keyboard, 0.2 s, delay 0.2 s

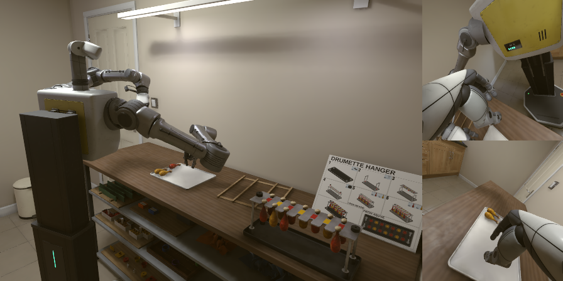R -112 565 1486, -7 100 -1, -75 -4 67, 17, tips 15 27 134, 16 74 136, 7 46 80, -11 43 71. L -372 303 1456, 0 100 0, -26 0 96, 35, tips 14 -25 134, 25 -77 136, 7 -76 135, -11 -44 71. Base. Camera 691, 0 27 96, 100 -2 0

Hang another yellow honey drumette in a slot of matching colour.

R> a32 f14 w41 k2 q1 j1 x1
